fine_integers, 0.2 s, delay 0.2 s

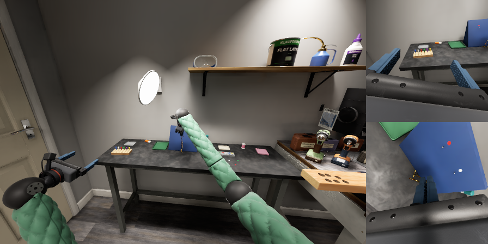R 1001 113 168, 52 8 -85, 82 -34 46, 3. L 610 543 190, 100 2 -7, -1 -95 -30, 110. Camera 155 13 539, 95 10 -31, 10 -99 0
100124,11258,16846,22782,16460,7090,320,61028,54325,19049,-21274,3162,-19756,11000

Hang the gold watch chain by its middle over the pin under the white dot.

103961,7687,18511,19474,17584,6492,0,61008,54329,19051,-21263,3164,-19759,11000
